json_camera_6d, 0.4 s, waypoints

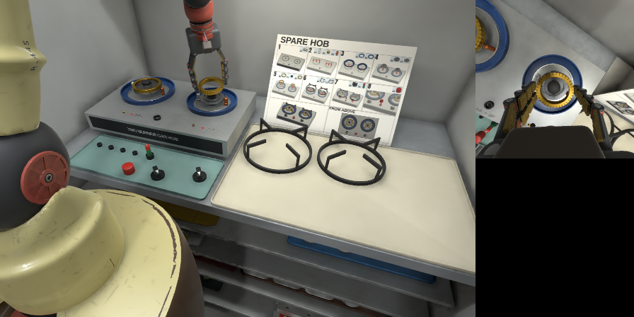R -90 -250 926, 6 63 77, 96 -24 13, 83. Base. Camera 1381, -1 -75 -66
{"arm": {"position": [-0.090, -0.250, 0.926], "rotation": [-0.272, -0.735, 0.621, 0.961, -0.245, 0.131], "gripper": 0.083}, "base": [0.000, 0.000, 0.000]}

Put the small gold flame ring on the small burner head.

{"arm": {"position": [-0.090, -0.236, 0.933], "rotation": [-0.272, -0.735, 0.621, 0.961, -0.245, 0.131], "gripper": 0.073}, "base": [0.000, 0.000, 0.000]}
